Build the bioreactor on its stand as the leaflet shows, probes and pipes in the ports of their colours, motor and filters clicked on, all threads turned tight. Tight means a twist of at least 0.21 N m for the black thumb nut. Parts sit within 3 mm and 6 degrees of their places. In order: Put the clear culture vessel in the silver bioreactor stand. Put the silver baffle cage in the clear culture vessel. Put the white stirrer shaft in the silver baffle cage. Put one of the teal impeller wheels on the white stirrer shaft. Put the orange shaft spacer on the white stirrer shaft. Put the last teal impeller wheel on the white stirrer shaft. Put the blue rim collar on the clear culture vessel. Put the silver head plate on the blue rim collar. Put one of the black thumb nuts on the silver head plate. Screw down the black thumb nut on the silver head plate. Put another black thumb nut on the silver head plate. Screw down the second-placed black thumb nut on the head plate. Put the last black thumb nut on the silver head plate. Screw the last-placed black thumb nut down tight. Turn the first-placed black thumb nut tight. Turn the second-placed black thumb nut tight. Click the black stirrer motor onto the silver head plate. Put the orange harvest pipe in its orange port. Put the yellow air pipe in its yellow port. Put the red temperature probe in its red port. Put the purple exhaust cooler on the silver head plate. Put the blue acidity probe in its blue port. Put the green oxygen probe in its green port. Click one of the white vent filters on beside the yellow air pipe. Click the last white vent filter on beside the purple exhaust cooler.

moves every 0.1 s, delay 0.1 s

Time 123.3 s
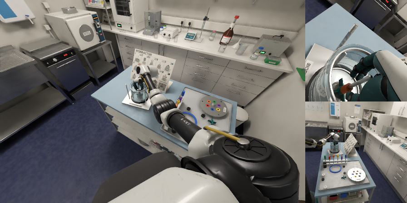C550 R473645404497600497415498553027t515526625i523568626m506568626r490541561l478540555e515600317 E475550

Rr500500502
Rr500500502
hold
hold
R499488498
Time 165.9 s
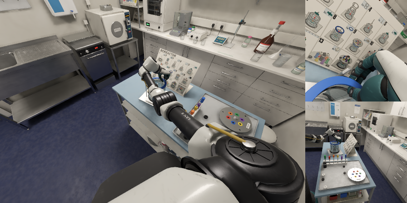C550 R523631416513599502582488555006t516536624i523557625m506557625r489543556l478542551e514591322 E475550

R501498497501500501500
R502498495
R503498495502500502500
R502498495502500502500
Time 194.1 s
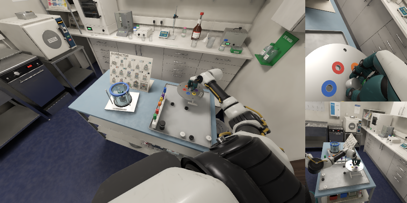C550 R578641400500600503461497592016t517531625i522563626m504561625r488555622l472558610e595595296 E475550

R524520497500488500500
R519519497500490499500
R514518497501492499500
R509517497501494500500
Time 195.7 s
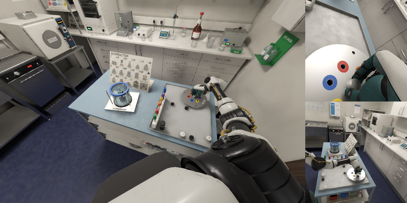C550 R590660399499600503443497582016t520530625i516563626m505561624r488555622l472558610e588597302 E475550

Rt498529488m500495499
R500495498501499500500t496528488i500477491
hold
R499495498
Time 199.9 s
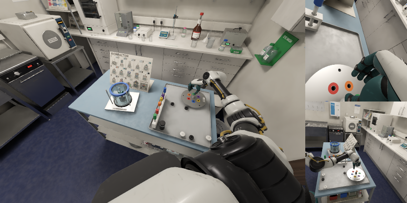C550 R578644398500600503437498577035t515522624i521571626m505572625r488572622l472574610e594594300 E475550

R440472496500488499500
R439473496500487500500
R438475495500487500500
R437477495500487500500
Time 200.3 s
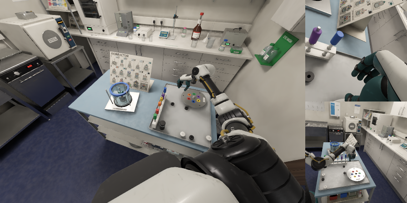C550 R555633397500600503424498565035t515522624i521571626m505572625r488572622l472574610e587598303 E475550

R437478495500487499500
R436480495501487499500
R436483494501487499500
R435486494500487500500
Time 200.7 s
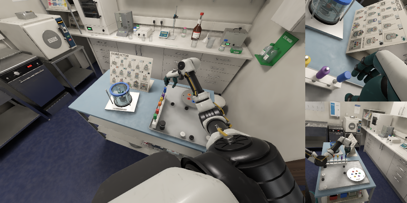C550 R530626395501600504414499551035t515522624i521571626m505572625r488572622l472574610e569605310 E475550

R436488495500487500500
R436490494501487499500
R435491494501487499500
R435494494501487499500
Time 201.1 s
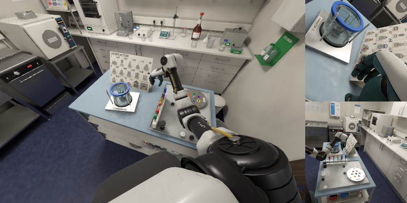C550 R504622393501600505406499534035t515522624i521571626m505572625r488572622l472574610e544608315 E475550

R435496494501487500500
R438499494501487500500
R442500494501488500500
R448501495501489499500
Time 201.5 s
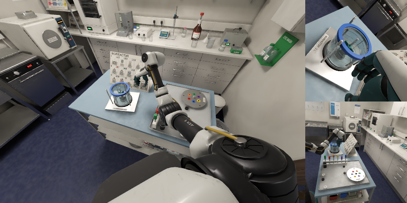C550 R478621392501600506401500516035t515522624i521571626m505572625r488572622l472574610e522603317 E475550

R454501495501491499500
R461500496501492500500
R468500496501493500500
R475500497501495500500
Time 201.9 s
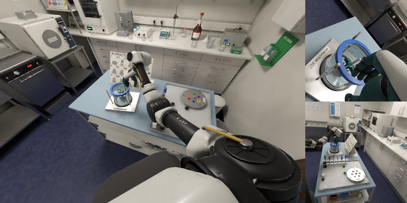C550 R461622390501600506400501503035t515522624i521571626m505572625r488572622l472574610e508596317 E475550

R481499497501497500500
R490498498501498501500
hold
R500499498500500500500
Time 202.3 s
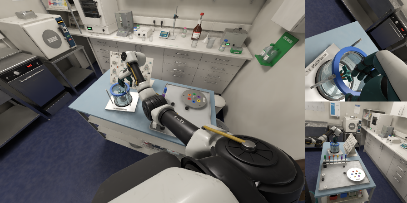C550 R454623390500600507400500499035t515522624i521571626m505572625r488572622l472574610e503592317 E475550

hold
hold
R500499499
R501501499
R503503499
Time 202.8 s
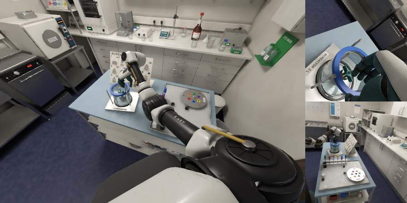C550 R455623390500600507400500499035t515522624i521571626m505572625r488572622l472574610e503592317 E475550

R503504499
R502504499500500501500
R500504499
R499504499
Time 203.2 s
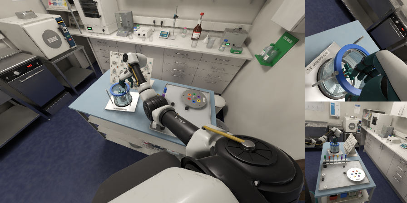C550 R456625390500600507400500499035t515522624i521571626m505572625r488572622l472574610e504593317 E475550

R499504498
R499504498
R500504498
R500504499
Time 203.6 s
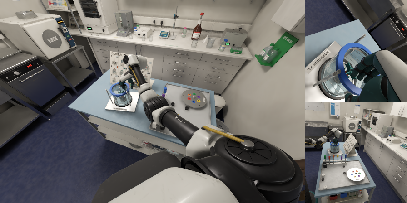C550 R456628390500600507400500499035t515522624i521571626m505572625r488572622l472574610e505593317 E475550

R500505499
R499505498
R499504498
R499504498
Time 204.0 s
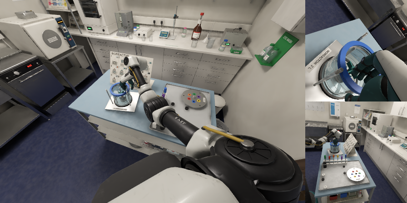C550 R456630390500600507400500499035t515522624i521571626m505572625r488572622l472574610e505594316 E475550

R500504498
R500505498
R500505499
R500504499
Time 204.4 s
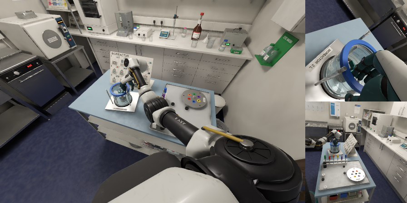C550 R456633390500600507400500499035t515522624i521571626m505572625r488572622l472574610e505594316 E475550

R499504498
R499505498
R499505498
R500504499
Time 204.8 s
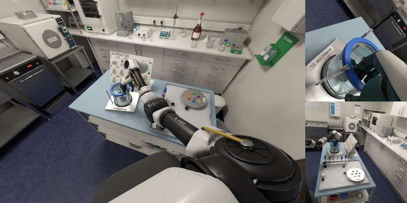C550 R456635390500600507400500499035t515522624i521571626m505572625r488572622l472574610e505595316 E475550

R499502498
R498500496
R497499494
R497498494
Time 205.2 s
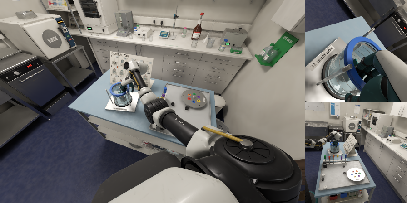C550 R455637390500600507400500499035t515522624i521571626m505572625r488572622l472574610e505595315 E475550

R497498494
R497498494
R496499494
R496498495
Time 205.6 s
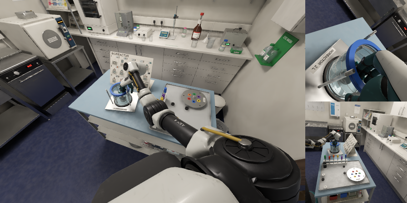C550 R454637388499600507400500499035t515522624i521571626m505572625r488572622l472574610e504597314 E475550

hold
R499498497
hold
hold
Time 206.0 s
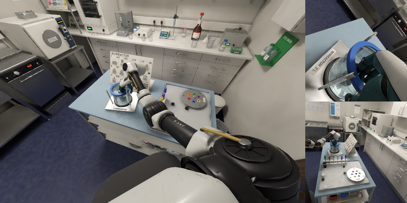C550 R453637387500600507400500499035t515522624i521571626m505572625r488572622l472574610e504598313 E475550

hold
R500497499
R502496501
R504495501
R504494500
R502493498500500499500
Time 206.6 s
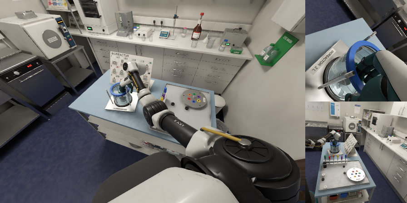C550 R454636388500600507400500499035t515522624i521571626m505572625r488572622l472574610e504597314 E475550

R501495497
R500496497
hold
R499498498
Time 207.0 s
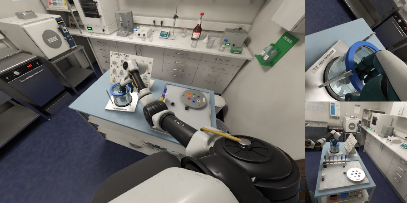C550 R455635387500600507400500499035t515522624i521571626m505572625r488572622l472574610e504598313 E475550

hold
R498499497
R497498496
R496498496
R496498496
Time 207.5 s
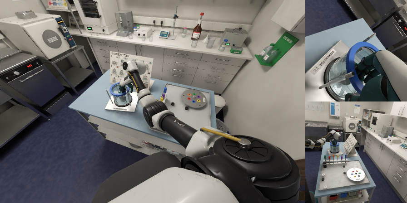C550 R454634387500600507400500499035t515522624i521571626m505572625r488572622l472574610e504598313 E475550

R496499497
hold
Ri500501500
R500498499
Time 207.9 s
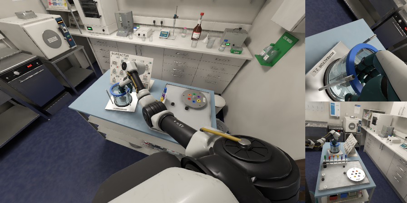C550 R453635386500600507400500499034t515522624i521571625m505572625r488572622l472574610e503598313 E475550

R501497500
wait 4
R500498499
hold
R500499499
R500499499
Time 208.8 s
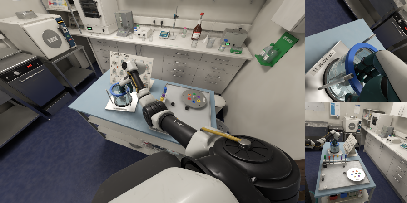C550 R454634387500600507400500499035t515522624i521571625m505572625r488572622l472574610e504597313 E475550

hold
hold
hold
R499497501
R499496503
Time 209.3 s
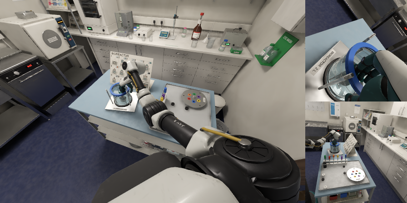C550 R454634387500600507400500499035t515522624i521571625m505572625r488572622l472574610e504597313 E475550

hold
R499496500
R499488499
R500476498t500497500i500504500m499503500r500504500l500503500
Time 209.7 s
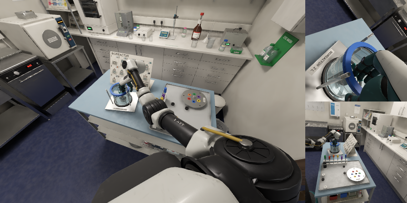C550 R454633388500600507400500499035t515522624i521571625m505572625r488572622l472574610e504596314 E475550

R506465499500501500500
R515461500500504500500t500497500
R534470503500509500500m500501500
R550484504499513500500
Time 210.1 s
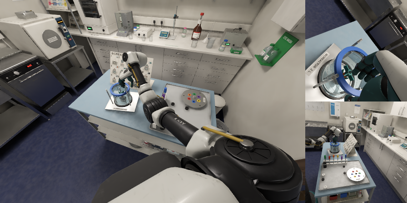C550 R458620389500600507400500503041t515519624i521575625m504575625r488576622l472577610e504594316 E475550

R561494505498516500500
R563498505498516500500
R561500505499515500500
R560501505499515500500
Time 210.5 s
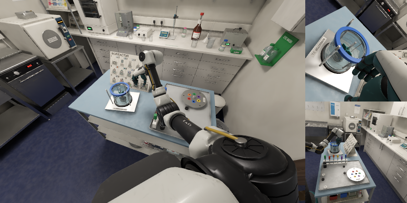C550 R482618391501600505403500524042t515519624i521575625m504575625r488576622l472577610e519603316 E475550

R560503505499515501500
R561505505499515501500
R561507504499514500500
R561509504499513500500
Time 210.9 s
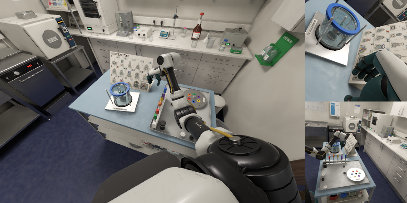C550 R506620394501600504410499544042t515519624i521575625m504575625r488576622l472577610e540608315 E475550

R560511505499512500500
R560513505499512501500
R558514504499511501500
R559516504499511500500
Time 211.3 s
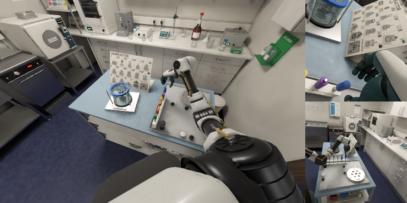C550 R530626396501600502419499558042t515519624i521575625m504575625r488576622l472577610e563607311 E475550

R559518504500510500500
R557519503500509500500
R556521503500508500500
R555522503500508500500
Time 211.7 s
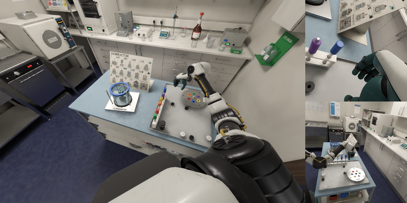C550 R554634398501600501427500569042t515519624i521575625m504575625r488576622l472577610e581601305 E475550

R553523503500507500500
R549521503500506500500
R543519502500506500500
R538516502500505500500
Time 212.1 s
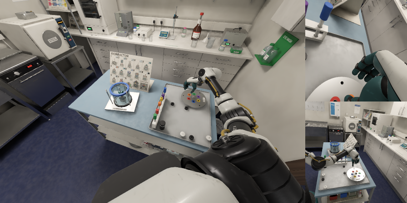C550 R575643400500600500434500575042t515519624i521575625m504575625r488576622l472577610e589596303 E475550

R531513501500504500500
R526511501500503500500
R519509500500503500500
R513505500
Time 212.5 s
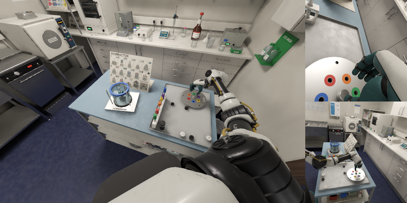C550 R588649401499600500438500579042t515519624i521575625m504575625r488576622l472577610e589594304 E475550

R507502499
hold
hold
R499498498
hold
